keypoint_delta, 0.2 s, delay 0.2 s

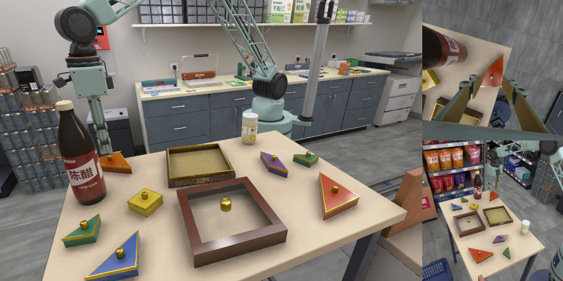R -352 328 665, 0 100 0, -48 0 88, 61. Base. Camera 425, -1 44 90, 100 1 0

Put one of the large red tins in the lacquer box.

R505517500484499528515499472 B500500500
